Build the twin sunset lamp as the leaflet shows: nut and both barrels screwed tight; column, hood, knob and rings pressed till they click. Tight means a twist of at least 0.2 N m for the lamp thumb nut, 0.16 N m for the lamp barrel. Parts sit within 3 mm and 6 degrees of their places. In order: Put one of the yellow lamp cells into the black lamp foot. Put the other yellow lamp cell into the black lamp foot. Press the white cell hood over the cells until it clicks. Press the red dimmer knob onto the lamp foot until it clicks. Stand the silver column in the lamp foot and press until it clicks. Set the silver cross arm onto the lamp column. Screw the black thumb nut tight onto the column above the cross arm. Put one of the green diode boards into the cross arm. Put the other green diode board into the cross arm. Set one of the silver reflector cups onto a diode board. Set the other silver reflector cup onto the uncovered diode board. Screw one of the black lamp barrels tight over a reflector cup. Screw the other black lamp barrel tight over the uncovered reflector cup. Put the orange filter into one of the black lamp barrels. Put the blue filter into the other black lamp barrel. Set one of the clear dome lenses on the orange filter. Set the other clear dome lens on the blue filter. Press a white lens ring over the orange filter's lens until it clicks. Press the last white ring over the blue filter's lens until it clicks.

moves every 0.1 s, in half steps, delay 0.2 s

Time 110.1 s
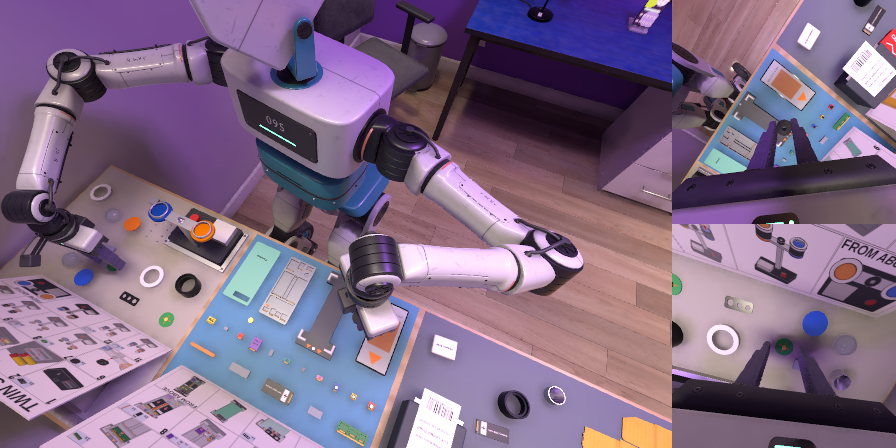C561 R357703331500600500404500529051e363619404 L506664291501600500542499409025e577620294

L402494546501470503500
L400492550499470502500
L403492553499472502500
L405494554501472503500
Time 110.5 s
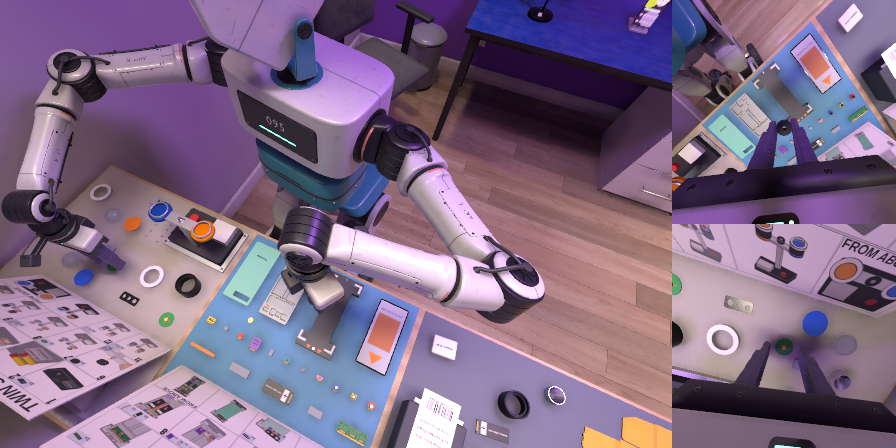C561 R357703331500600500404500529051e363619404 L485663301501600500561499421025e555615285

L405496554501472503500
L405496554502472501500
L406496555500472500500e396472514
L407498558499472502500
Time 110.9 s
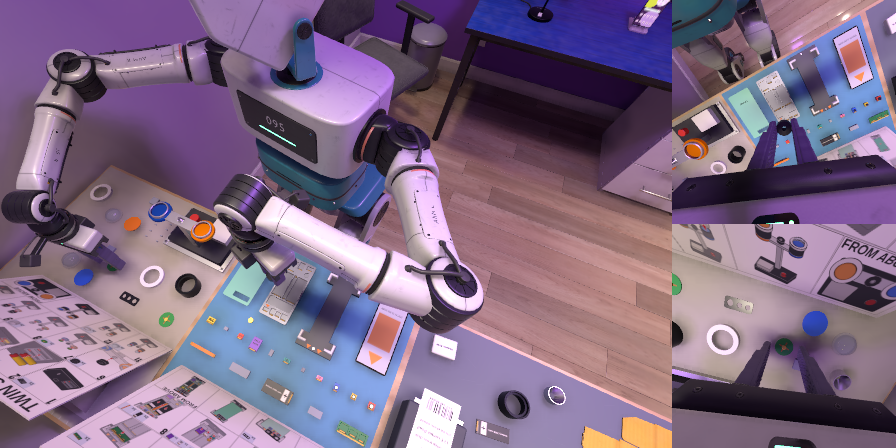C561 R357703331500600500404500529051e363619404 L463662313501600500576500435025e530611283

L407498558498472504500
L407498558501470503500
L407498558501470503500
L407500558499472502500
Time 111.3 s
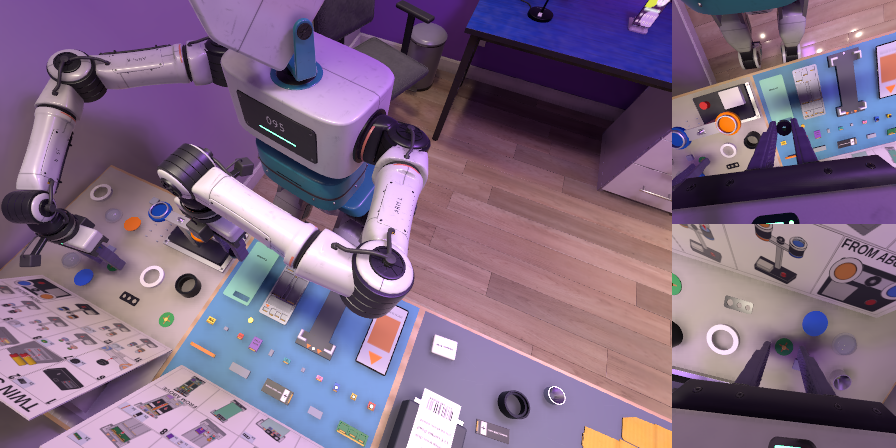C561 R357703331500600500404500529051e363619404 L446661324501600500587499451025e507606290

L408500561499476502500
L409500559501480503500
L416502554501486503500
L429504547501492503500
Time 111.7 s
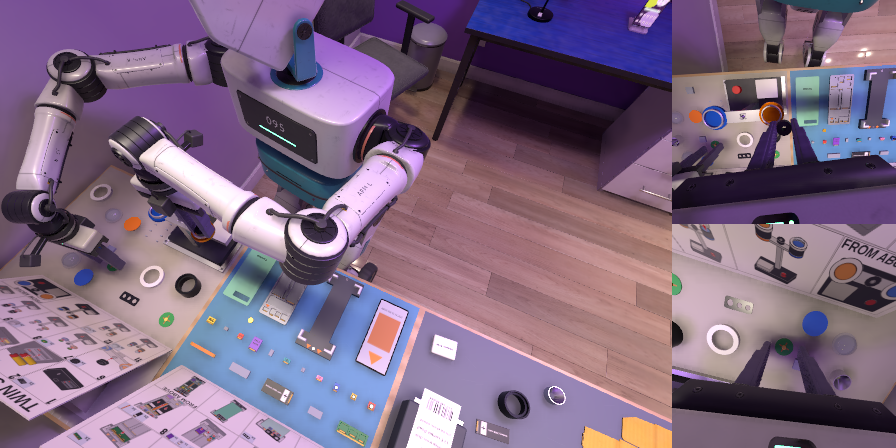C561 R357703331500600500404500529051e363619404 L425661337501600500595499469025e487603302

L453512530
L476518512
L492514503499500502500
L498506499
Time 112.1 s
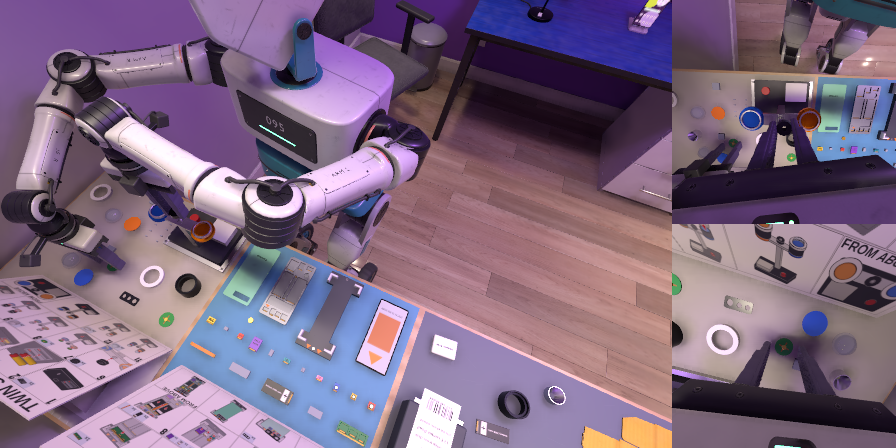C561 R357703331500600500404500529051e363619404 L412663345501600500597499475025e478604311

hold
hold
hold
R504506497 L500510500
R507512495 L502520501
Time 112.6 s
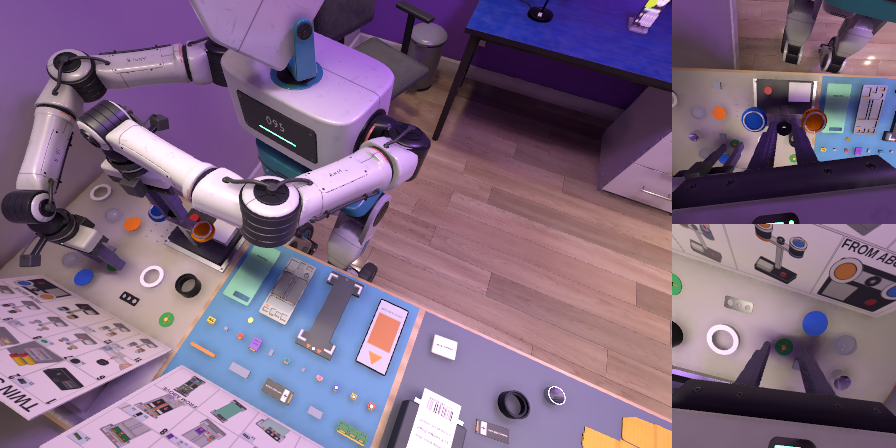C561 R357703331500600500404500529051e363619404 L411664345500600500597500475025e478605311

R507510495 L502522501
R504504497 L500518500
R500502500 L500512500
hold
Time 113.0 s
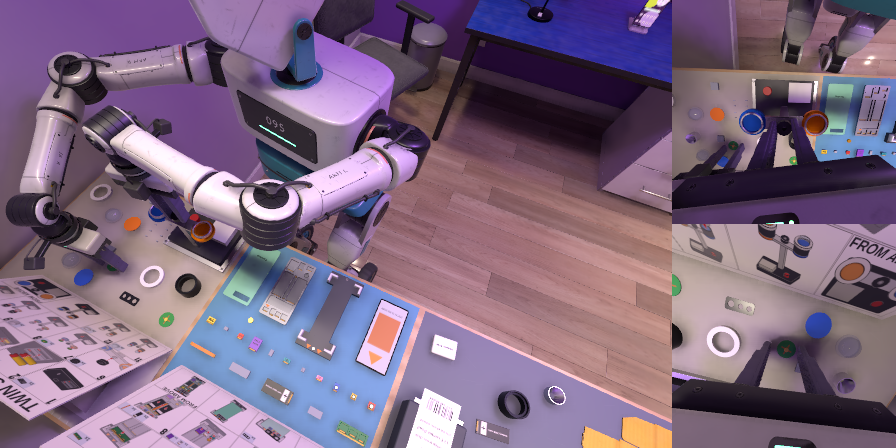C561 R359705330500600500404500529051e363620403 L412669346500600500597500475025e478607311

hold
R500500500500502500481
hold
hold
hold
